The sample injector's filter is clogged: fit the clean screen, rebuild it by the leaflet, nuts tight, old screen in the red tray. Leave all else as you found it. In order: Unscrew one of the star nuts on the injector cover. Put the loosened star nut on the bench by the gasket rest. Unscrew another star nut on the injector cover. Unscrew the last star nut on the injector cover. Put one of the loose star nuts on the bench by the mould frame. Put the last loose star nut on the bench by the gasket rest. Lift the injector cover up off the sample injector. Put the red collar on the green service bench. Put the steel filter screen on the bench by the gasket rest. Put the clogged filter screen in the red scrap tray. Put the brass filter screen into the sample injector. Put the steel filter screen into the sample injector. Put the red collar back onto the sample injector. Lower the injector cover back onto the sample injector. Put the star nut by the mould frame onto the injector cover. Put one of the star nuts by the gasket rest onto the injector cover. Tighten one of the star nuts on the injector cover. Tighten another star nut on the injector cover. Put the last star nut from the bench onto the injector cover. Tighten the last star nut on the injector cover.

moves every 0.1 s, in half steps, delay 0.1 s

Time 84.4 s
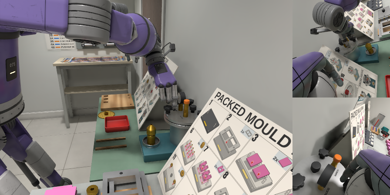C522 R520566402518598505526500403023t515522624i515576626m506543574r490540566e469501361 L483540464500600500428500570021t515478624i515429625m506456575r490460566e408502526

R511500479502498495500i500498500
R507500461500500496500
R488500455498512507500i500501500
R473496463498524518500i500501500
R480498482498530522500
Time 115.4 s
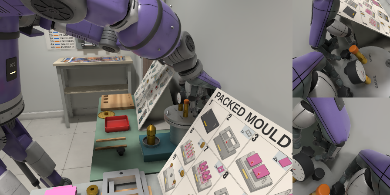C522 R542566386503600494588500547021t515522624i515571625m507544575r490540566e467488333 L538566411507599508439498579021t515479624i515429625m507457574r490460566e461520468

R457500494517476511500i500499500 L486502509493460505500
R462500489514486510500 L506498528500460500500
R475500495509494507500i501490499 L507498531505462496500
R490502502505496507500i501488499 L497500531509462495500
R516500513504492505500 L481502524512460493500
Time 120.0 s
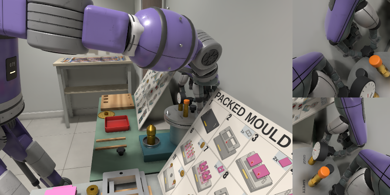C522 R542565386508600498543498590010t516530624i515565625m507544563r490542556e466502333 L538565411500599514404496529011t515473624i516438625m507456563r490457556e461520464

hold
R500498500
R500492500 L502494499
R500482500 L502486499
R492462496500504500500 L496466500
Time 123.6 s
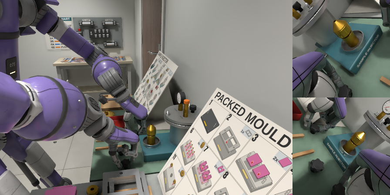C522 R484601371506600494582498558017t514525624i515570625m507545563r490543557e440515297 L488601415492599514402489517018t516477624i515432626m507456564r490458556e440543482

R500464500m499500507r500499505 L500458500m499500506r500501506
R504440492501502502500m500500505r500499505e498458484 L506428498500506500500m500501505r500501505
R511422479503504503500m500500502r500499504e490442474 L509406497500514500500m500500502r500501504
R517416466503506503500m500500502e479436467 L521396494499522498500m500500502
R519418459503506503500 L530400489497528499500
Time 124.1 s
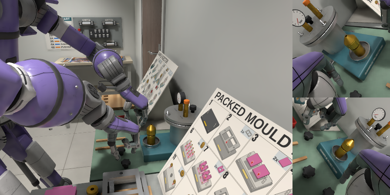C522 R485590369505600495582498557021t515522624i515572625m506543573r490541565e439507294 L489588414493599514403490522021t515479624i516428626m506457573r490459565e443538484

R520420456504506505500 L542406487497530499500
R521418454504506505500 L553412482497534499500
R522424456504506505500 L561420480497536499500e537446495
R520434461504506505500 L565428480495538498500
R514456474 L565440480495538498500
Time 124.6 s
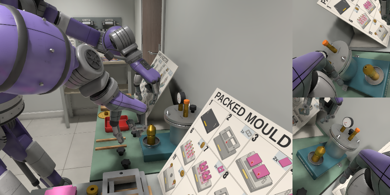C522 R490569357502600499585499552021t515522624i515572625m506543574r490540566e430494286 L501564410499599514413492548021t515479624i516428626m506457574r490460566e452525485

R507478489501502502500 L567448479495538498500
L567456479497536497500
L570460481497538497500
L565470480497538497500
L563476481497536497500
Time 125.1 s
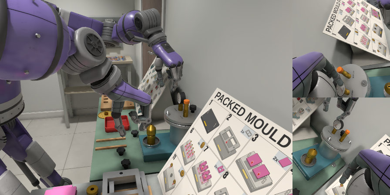C522 R491563354500600500586500550021t515522624i515572625m506543574r490540566e427491285 L519551405504599510434495575021t515479624i516428626m506457574r490460566e459515478

L561482482497536497500
L561486482497538497500
L552498485497538497500
L545510488497538497500
L530514493497530497500
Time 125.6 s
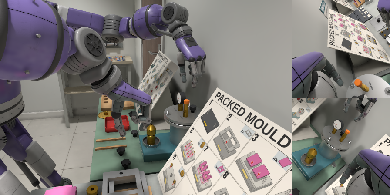C522 R491563354500600500586500550021t515522624i515572625m506543574r490540566e427491285 L534547399508600505463499593021t515479624i516428626m506457574r490460566e465509463

hold
R500500500
L501500502
hold
hold
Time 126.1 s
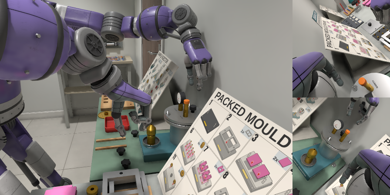C522 R491563354500600500586500550021t515522624i515572625m506543574r490540566e427491285 L538548398510600502475501597021t515479624i516428626m506457574r490460566e467508456

Lt499501500i499499500
Lt499508501i499490501
Lt499520502i499478501
Lt500528499i500472498
Lt501525497i501478496
Li501488497
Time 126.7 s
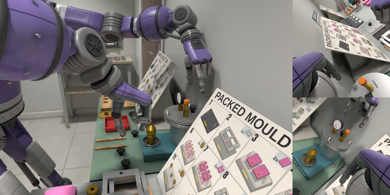C522 R491563354500600500586500550021t515522624i515572625m506543574r490540566e427491285 L538548398510600502475500597051t514497626i514406627m506457574r490460566e467508456

hold
hold
hold
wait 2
L500508500t500493502i500508502
L500518500t500487502i500514502
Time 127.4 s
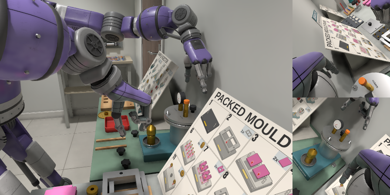C522 R491563354500600500586500550021t515522624i515572625m506543574r490540566e427491285 L538548398510600502475500597072t515512623i515394624m506457574r490460566e467508456

L502530499t500485500i500516497
L503536501t500489497i500512493
L503544501t500492492i500511486
L502548499t500490486i501511486
L502552499499500498500t500490485i501510490
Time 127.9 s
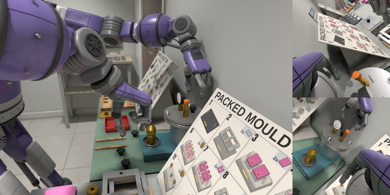C522 R491563354500600500586500550021t515522624i515572625m506543574r490540566e427491285 L539557398510600502475501597040t516493619i515419614m506457574r490460566e466511455

L502550499t501488490i501510496
L503548501t501491496i500502499
L502542499t500496498i500501499m500500499
L502534499t500500499i500502500m500500501
L500526500t500498499m500500501
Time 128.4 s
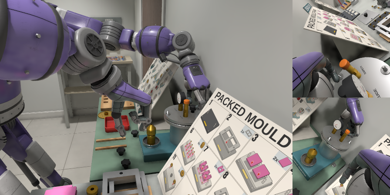C522 R491563354500600500586500550021t515522624i515572625m506543574r490540566e427491285 L539569398510599502475501597022t516479607i517427607m506457574r490460566e465516451

L501514502
Lt500497500i500501500
Li500503499m500500499
Lt500495499i501507498m500500497r500500498
Lt501490497i502511496r500500497
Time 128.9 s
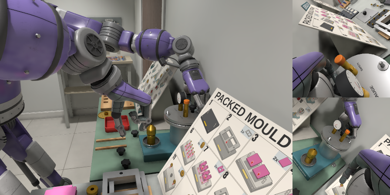C522 R491563354500600500586500550021t515522624i515572625m506543574r490540566e427491285 L539572399510599502475501597017t517476606i517432607m506457574r490460566e464517450

Lt502482493i503516492m500500497r500500497
L500500500t503477490i504520488m500500497r500500497
Li504520489m500500497r500500497
Lt503478489i504522488m500500497r500500497
Lt503478487i504523486m500500497r500500497
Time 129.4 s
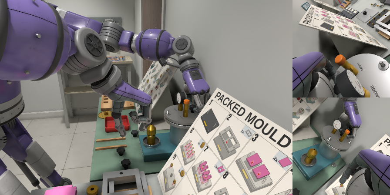C522 R491563354500600500586500550021t515522624i515572625m506543574r490540566e427491285 L539572399510599501475501597006t517468606i519438606m506457569r490460560e464517450

Lm500500497r500499497
Lt503476486i504524484m500500497
hold
Lm500499498r500499499
Lm500499498r500503505
Lr499501509
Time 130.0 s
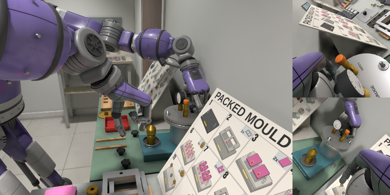C522 R491563354500600500586500550021t515522624i515572625m506543574r490540566e427491285 L539572399510599501475501597005t517467605i519438607m506456564r490458557e464517450

Lr499500510
Lr499499511
Lr499498511
Lr499497511
Lr499495511
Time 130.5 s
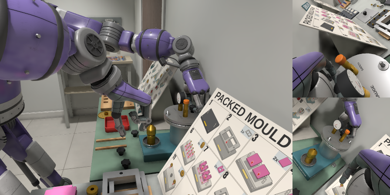C522 R491563354500600500586500550021t515522624i515572625m506543574r490540566e427491285 L539572399510599501475501597005t517467606i519438607m506456563r489460572e464517450

Lr500494511
Lr500493511
Lr500492510
hold
hold
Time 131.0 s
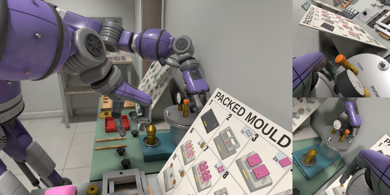C522 R491563354500600500586500550021t515522624i515572625m506543574r490540566e427491285 L539572399510599501475501597005t517467606i519438607m506456563r488450590e464517450

Lr501509501
Lr501509501
Lr501509501
Lr501506502
Lr500503503
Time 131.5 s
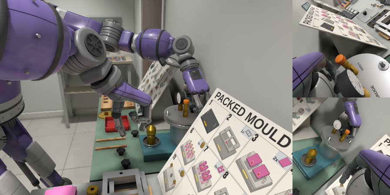C522 R491563354500600500586500550021t515522624i515572625m506543574r490540566e427491285 L539572399510599501475501597005t517467606i519438607m506456563r489456594e464517450

Lr500501505
hold
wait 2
Lr500498506
hold
Lr500498506
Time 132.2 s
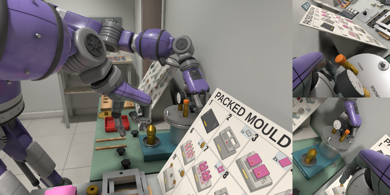C522 R491563354500600500586500550021t515522624i515572625m506543574r490540566e427491285 L539572399510599501475501597005t517467606i519438607m506456563r489459602e464517450

Lr500498505
Lr499497505
Lr499497505
hold
hold
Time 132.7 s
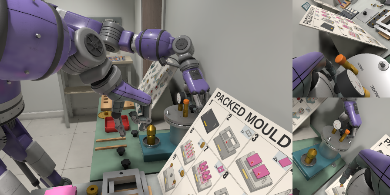C522 R491563354500600500586500550021t515522624i515572625m506543574r490540566e427491285 L539572399510599501475501597005t517467606i519438607m506456563r488453613e464517450

hold
Lr500496505
hold
Lr500496505
hold
Lr499497503
Lr499495504
hold
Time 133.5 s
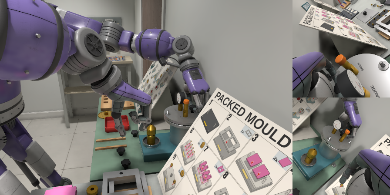C522 R491563354500600500586500550021t515522624i515572625m506543574r490540566e427491285 L539572399511599501475501597005t517467606i519438608m506456563r488450619e464517450

Lr500497501
Lr499495502
Lr499493503
Lr498491504
Lr498490504
Lr498488505
L499496498
L499488498
L499480498
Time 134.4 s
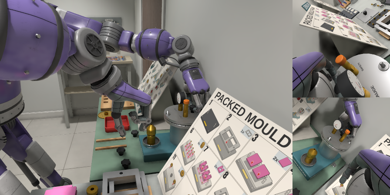C522 R491563354500600500586500550021t515522624i515572625m506543574r490540566e427491285 L539571399511599502475501597005t517467607i519438608m506456563r488447620e464517451

L500474500
L500472500
L498470501
L498470501501502502500
L500474500e504482505
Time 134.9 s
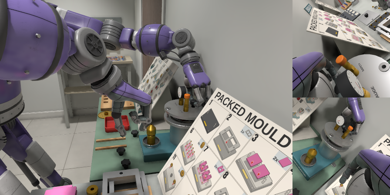C522 R491563354500600500586500550021t515522624i515572625m506543574r490540566e427491285 L539566398511599502475501597005t517467607i519438609m506456563r487445621e465515452

L499484498e503488503
Le501496504
Re503496503 L498498501
hold
hold
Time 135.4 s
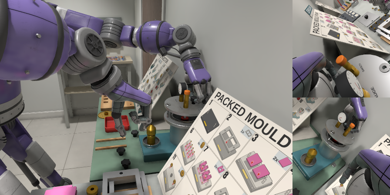C522 R491563354500600500586500550021t515522624i515572625m506543574r490540566e428491285 L539563398511599502476500597005t516467607i519438609m506456563r487445621e465514453

hold
hold
Ri500499500 L486496497498498501500
L471494496
L454494496498496501500
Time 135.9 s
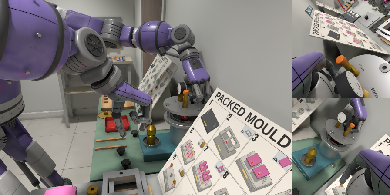C522 R492563354500600500586500550021t515522624i515572625m506543574r490540566e428491285 L538563398511599502475501597005t516467607i519438609m506456563r487445621e465514454

L440490494
L423490494498494501500
L409490497498492501500
L399490510498492501500e465518583
L394492524496492501500e459514586
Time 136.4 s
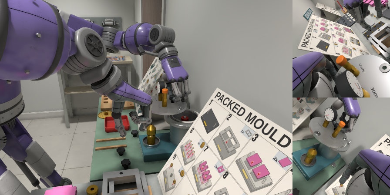C522 R491563354500600500586500550021t515522624i515572625m506543574r490540566e428491285 L519562397512599501470502595005t516467607i519438609m506456563r487445621e459522472

L396494543497492503500e450512589
L408498556497492503500e442510585
L420502572499492503500e436504586
L429508584499492503500e428496588
L442512592e425486585
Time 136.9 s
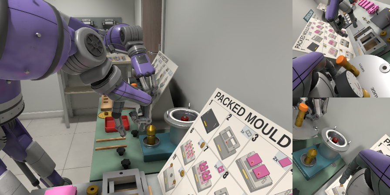C522 R491563354500600500586500550021t515522624i515572625m506543574r490540566e428491285 L495562411512599500463504593005t516467607i519438609m506456563r487445621e446525495

L447514599501496502500e419478581
L456516600501496502500e417470576
L460516600501494502500e418464567
L465520602e418458560
L466522604501496502500e418450554
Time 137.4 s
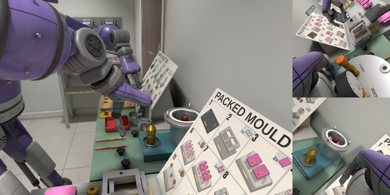C522 R491563354500600500586500550021t515522624i515572625m506543574r490540566e428491285 L483566437512599501459504591005t516467607i519438609m506456563r487445621e425519515

L472522602499496503500
R503500503 L473524606501496502500
R520500518 L476526607501496502500
R538502539500498500500 L479526604501496502500
R555504561 L481528603501496502500
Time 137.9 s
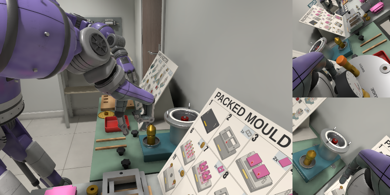C522 R494563357500600500586500550021t515522624i515572625m506543574r490540566e430491286 L476573464512599501456504589005t516467607i519438609m506456563r487445621e405506526

R568502573500498500500e583494563 L483532602501496502500
R572500578e582494572 L483534602501494502500
R572500578500498500500e575498577 L484536600
R572500578e569502581 L485538593500496500500
R574502579499498498500e561504584 L489540585498496501500
